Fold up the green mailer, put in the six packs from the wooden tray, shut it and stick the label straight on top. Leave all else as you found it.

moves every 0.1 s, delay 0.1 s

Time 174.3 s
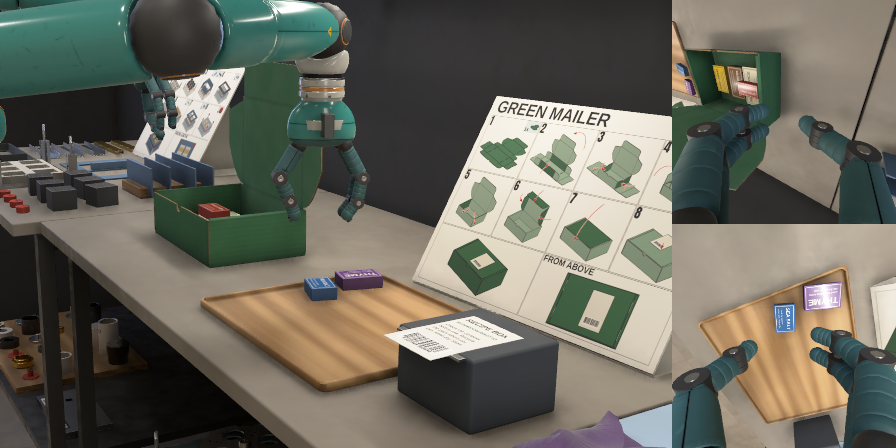C514 R498565553500600500597500523053t500464646i512535646m488534646e462507488 L424553675531586460461550577030t500524646i512477647m488477647e333491686

R499529496t500505499i500496500m500497500
R499535495t500501500i500499500m500499500
R500533495t500505500i500497500m500496500
R500527496t500500501i500499500m500499500
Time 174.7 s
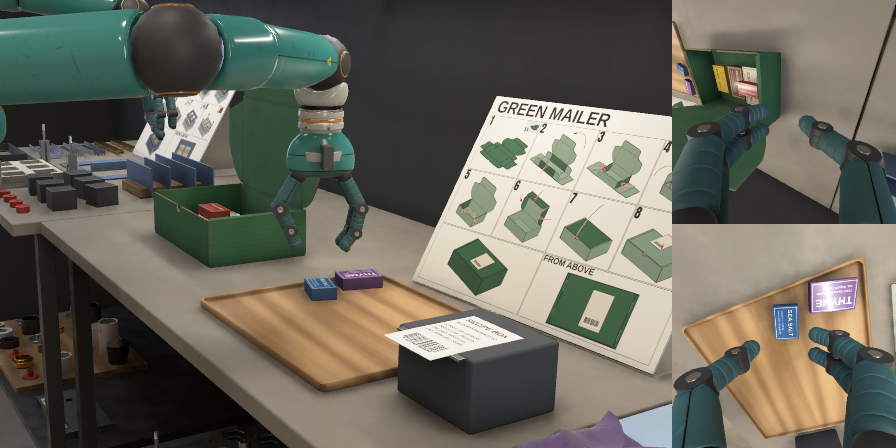C514 R498575552500600500597500523049t500467645i512533646m488533646e462511486 L424553675531586460461550577030t500524646i512477647m488477647e333491686

R500520499
R500517500t500499500
R500517500500501500500
R500515500
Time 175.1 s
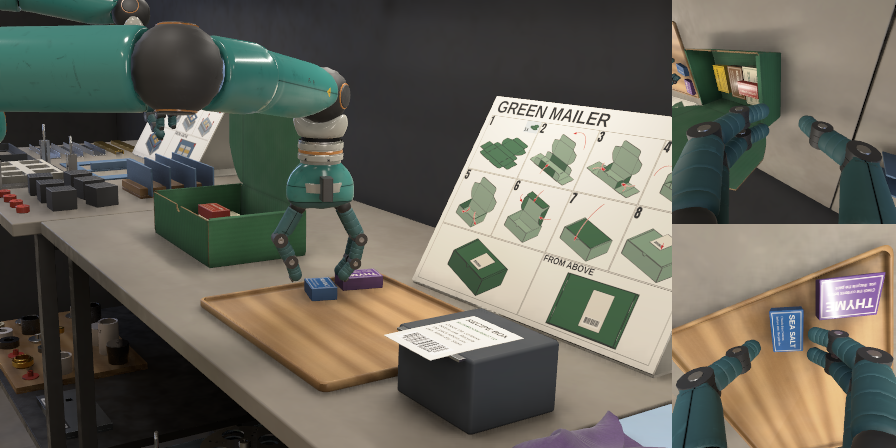C514 R498586551500600500597500523047t500467646i512532647m488532646e463516486 L424553675531586460461550577030t500524646i512477647m488477647e333491686

R500513500t500505500i500496500m500496500
R501508500t500512500i500488500m500488500
R502501500t500512500i500488500
R502489500t500503499i500498500m500498500
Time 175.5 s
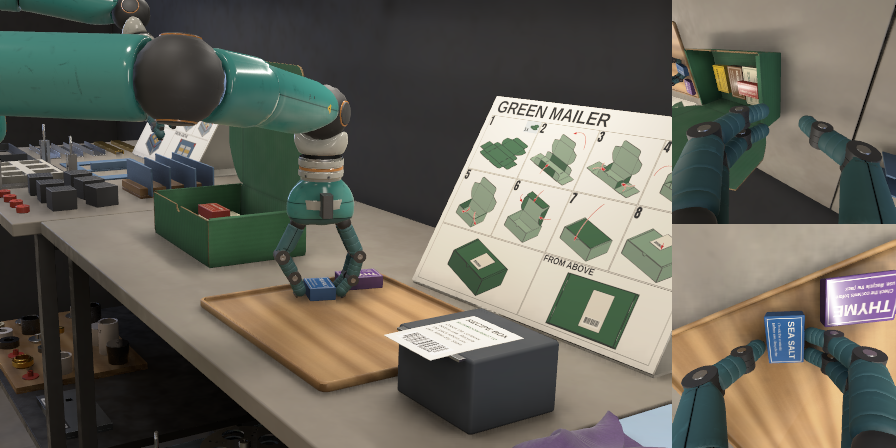C514 R498591551500600500597500523034t500474646i512525647m488525647e463518487 L424553675531586460461550577030t500524646i512477647m488477647e333491686

R500477500t500505498i500497499m500498499e499486498
R500462501t500509497i500495498m500495498
R500455501i500494498m500494498
R500470500t500509497i500492498m500493498
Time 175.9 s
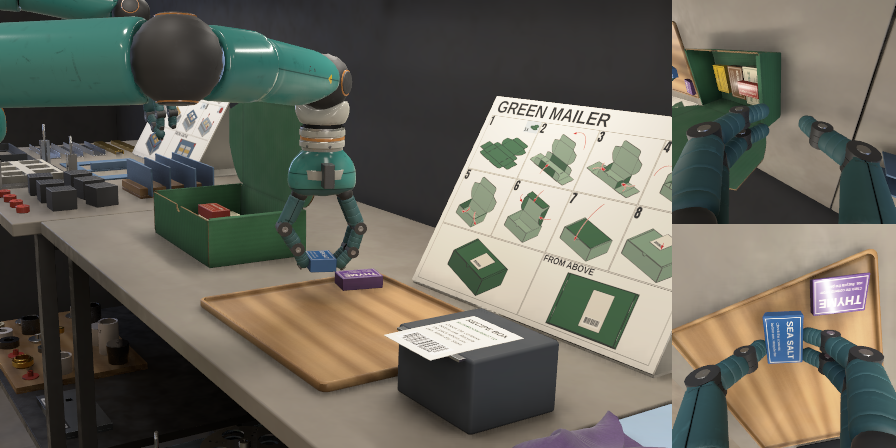C514 R499578551500600500597500523032t500476645i512525647m488525646e463513486 L424553675531586460461550577030t500524646i512477647m488477647e333491686

R500490500
hold
Rt500508498
R496498503500499500500
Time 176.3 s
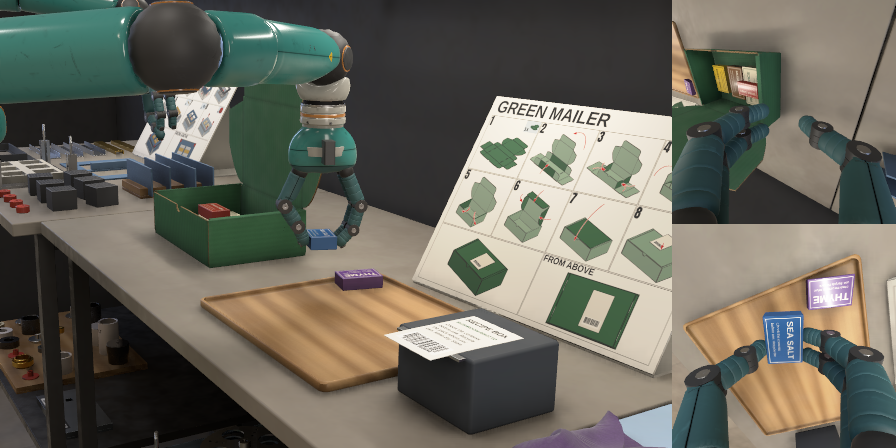C514 R499574551500600500597500523031t500476645i512525647m488524646e462510486 L424553675531586460461550577030t500524646i512477647m488477647e334491686

R480493520500497500500
R463489539500495500500
R458489549500494500500e506495531
R461492553500493500500e506496539
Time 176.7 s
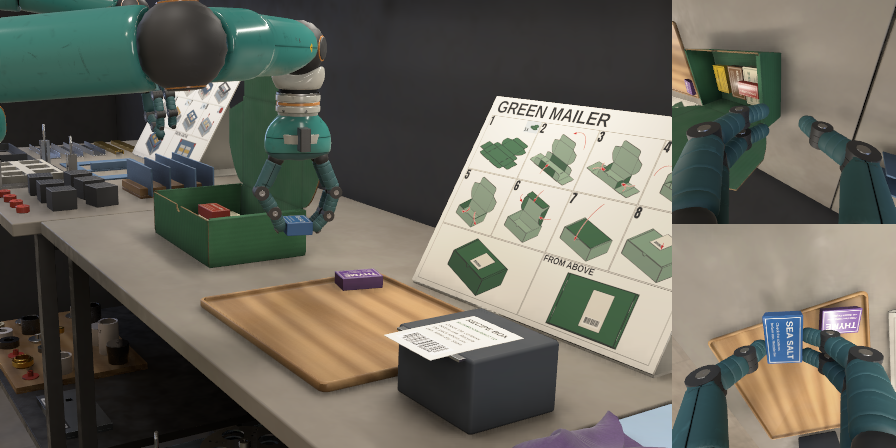C514 R488570563500600500596500528032t500476645i512524647m488524646e463510490 L424553675531586460461550577030t500524646i512477647m488477647e333491686

R466495557500493500500e505500548
R469498559500493500500e502503554
R471499561500494500500e497503557
R471500562500494500500e493502559
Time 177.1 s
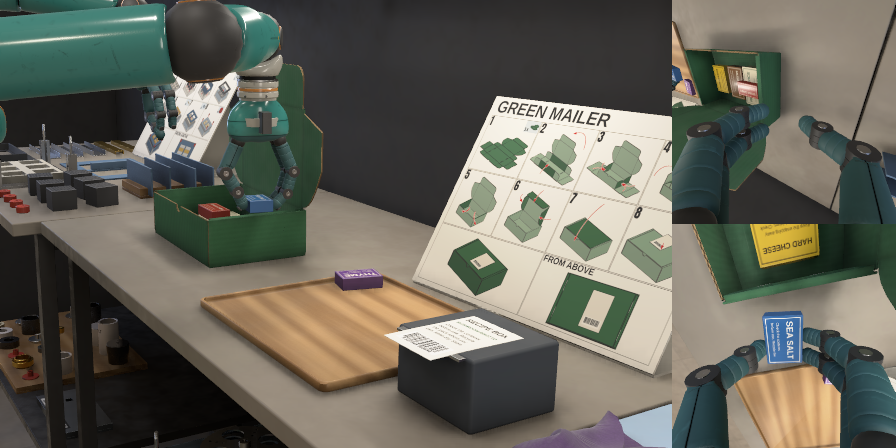C514 R475568585500600500593500537032t500476645i512524647m488524646e465509510 L424553675531586460461550577030t500524646i512477647m488477647e333491686

R471501561500493500500e488502559
R473502559501493500500e483504557
R481509550501495500500e481506548
R488520538501497500500
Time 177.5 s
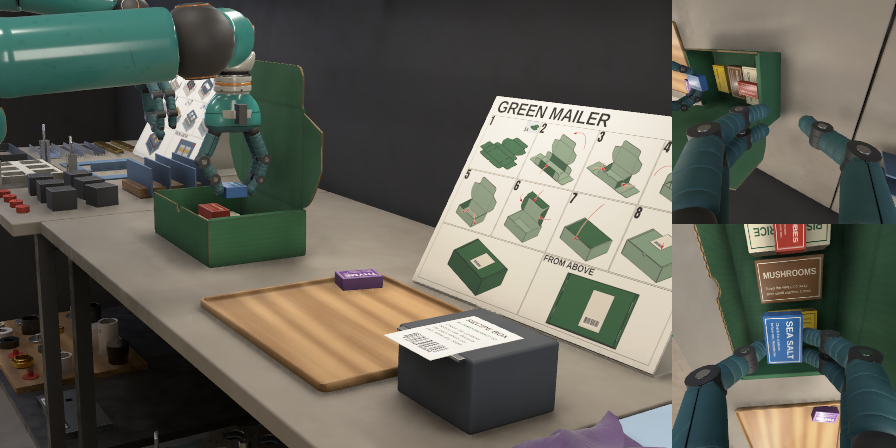C514 R462569615500600500588500547032t500476645i512524647m488524646e460511537 L424553675532586460461550577030t500524646i512477647m488477647e333491686

R495528523
R501528512
R502525504
R501521501t500507498i500495499m500495499
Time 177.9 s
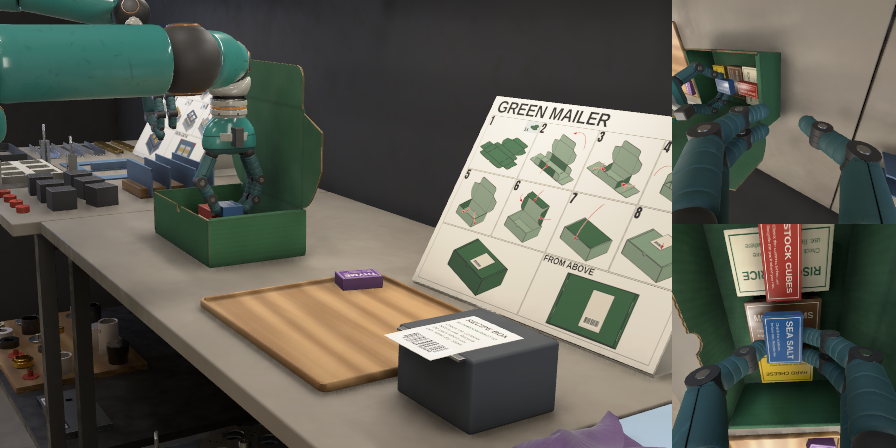C514 R460579624500600500588500548032t500476645i512524647m488524646e455517549 L424553675531586460461550577030t500524646i512477647m488477647e333491686

R501512500t500502500i500498500m500498500
Rt500499500i500501500m500501500
Rt500498500i500502500m500502500
Rt500497500i500503500m500504500
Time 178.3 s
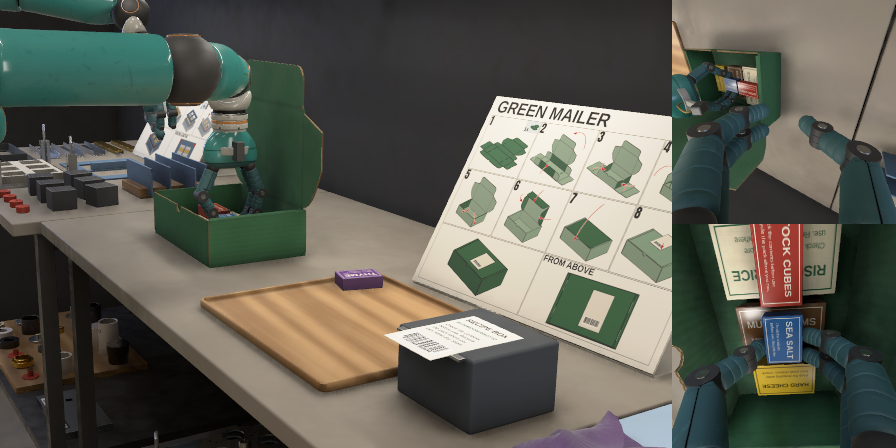C514 R460585624500600500588500548034t500474646i512525647m488525647e455520549 L424553675531586460461550577030t500524646i512477647m488477647e333491686

Rt500496500i500504500m500504500
Rt500495500i500504500m500504500
Ri500503500
hold
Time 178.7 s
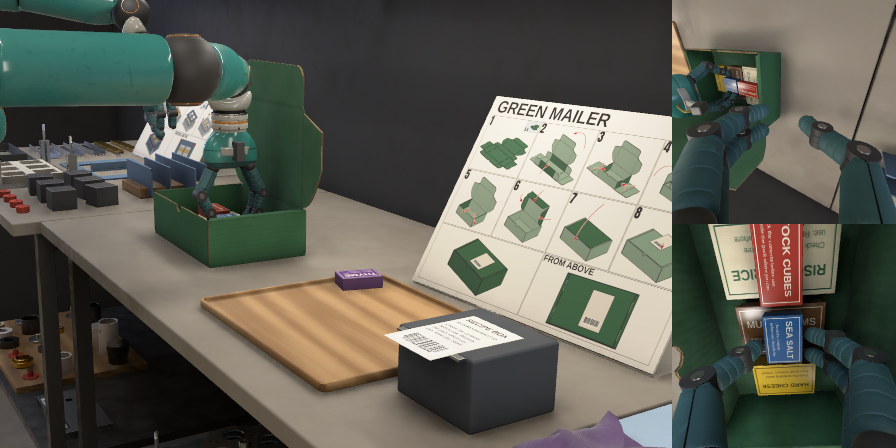C514 R460585624500600500588500548043t500469646i512530647m488530647e455520549 L424553675531586460461550577030t500524646i512477647m488477647e333491686

hold
R500496499
R500477494
R502457487t500497500i500503500m500503500
R508459474500501500500e512475474
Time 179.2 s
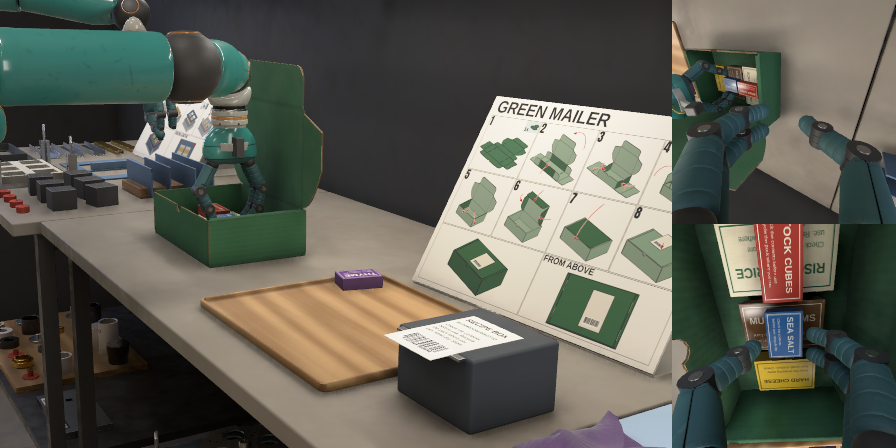C514 R460581623500600500588500548045t500468646i512530647m488530647e456518548 L424553675531586460461550577030t500524646i512477647m488477647e333491686

R515473460499503500500t500497500i500504500m500504500e516481462
R522486449499505501500t500496500i500504500m500504500e518490451
R526495442500505501500i500504500m500504500e517496443
R527497438500505500500t500495500i500505500m500505500e512497440
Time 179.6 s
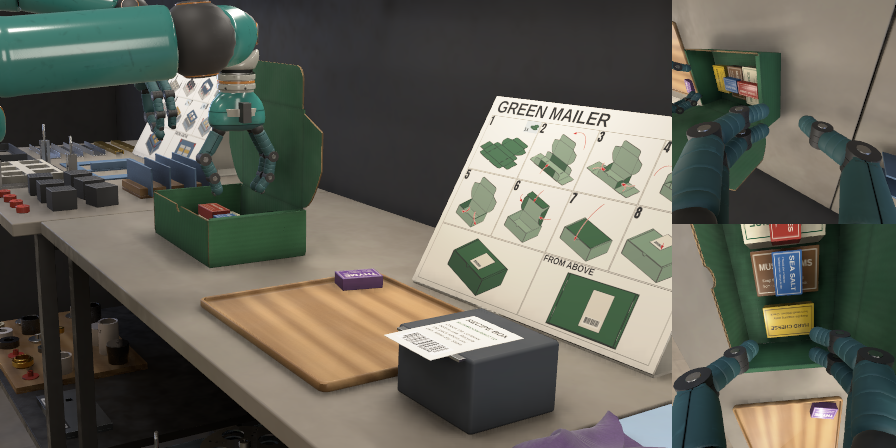C514 R465568610501600500589499545051t500465646i512534647m488534647e462510532 L424553675531586460461550577030t500524646i512477647m488477647e334492686

R527498438499505500500e506497441
R527498441499505501500t500495500i500505500m500505500e502496446
R529499446499505501500e499497452
R534499457499504500500t500495500i500505500m500505500e497498467
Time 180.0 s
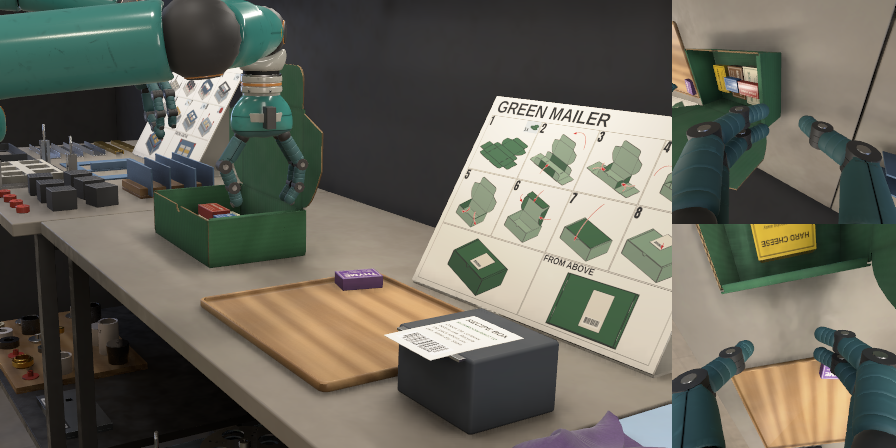C514 R478566579500600501593500537062t500460646i512539647m488539647e465508505 L424553675532586460461550577030t500524646i512477647m488477647e333491686

R538497471500504500500
R542498485500503500500t500496500i500504500m500504500
R545500495499503500500t500496500i500504500m500504500
R547499500499503500500
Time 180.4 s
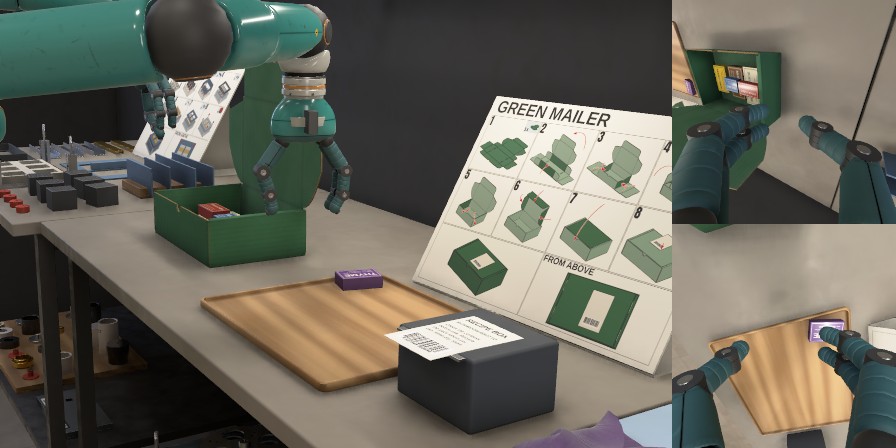C514 R492566566500600501595500532071t500455646i512543647m488543647e464508497 L424553675532586460461550577030t500524646i512477647m488477647e334491686

R544499501500502499500
R527499501500501499500
hold
hold
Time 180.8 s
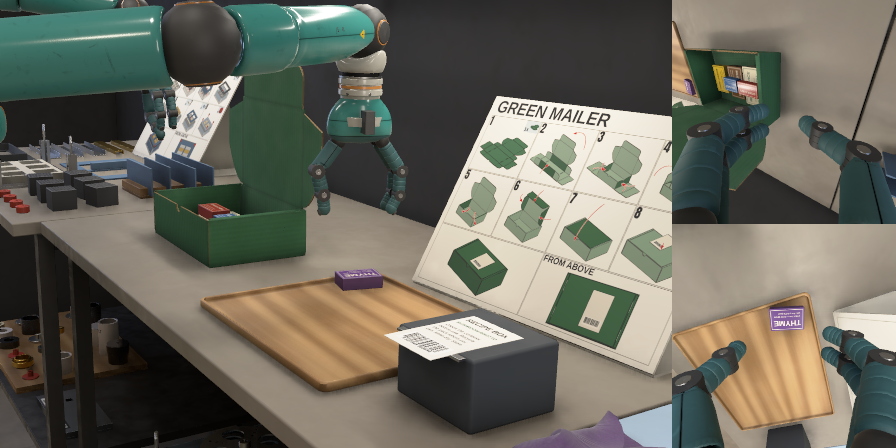C514 R512565565499600500596501529077t500452646i512547647m488547647e465510507 L424553675531586460461550577030t500524646i512477647m488477647e333491686

R500500500
R500503500t500501500
R500515499t500505500i500497500m500497500
R499527499t500504500
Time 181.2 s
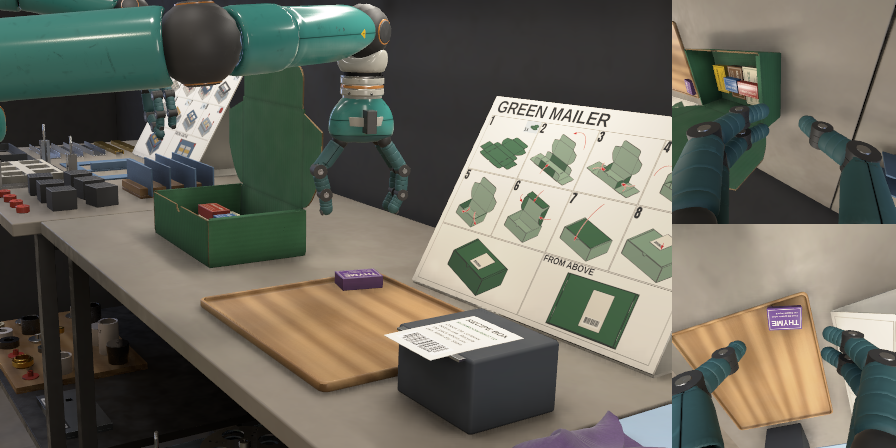C514 R512566565500600500596500529077t500452646i512547647m488547647e465510507 L424553675531586460461550577030t500524646i512477647m488477647e333491686

R498533498500501500500t500502500i500499500m500498500
R498533498t500506500i500495500m500495500e501512496
R499527499t500501500i500499500m500498500e500508498
R499519500t500499500m500499500
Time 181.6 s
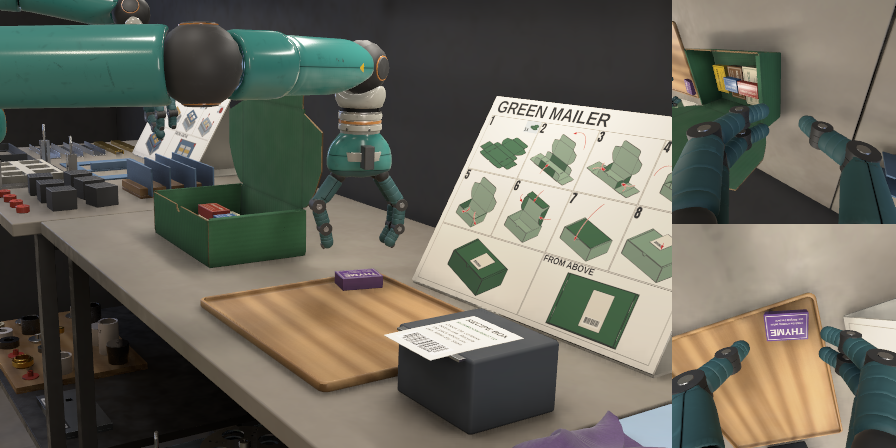C514 R511579564500600500596500528070t500457646i512544647m488544647e466516505 L424553675531586460461550577030t500524646i512477647m488477647e333491686

R500514500m500501500
R500516500
R500513500
R500510500m500499500
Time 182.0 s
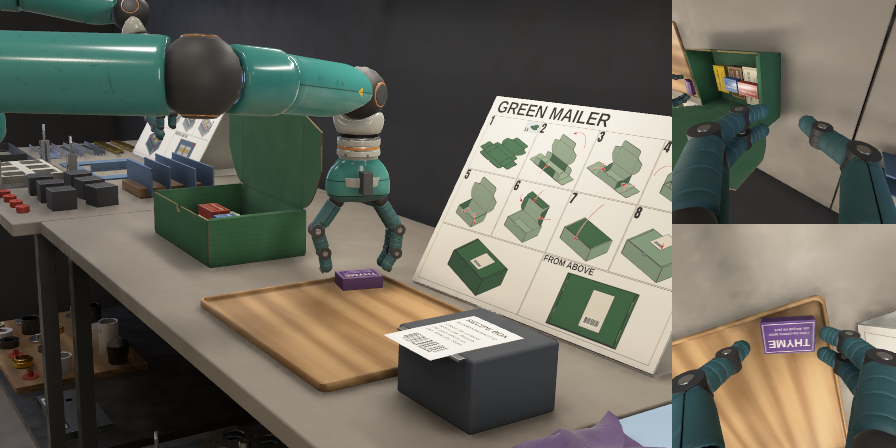C514 R511587564500600500596500528070t500456646i512543647m488543647e466519506 L424553675531586460461550577030t500524646i512477647m488477647e333491686

R497505497t500504500i500497500m500497500
R495502496t500503500
R498502498i500498500m500498500
R502504500t500506499i500495499m500495499
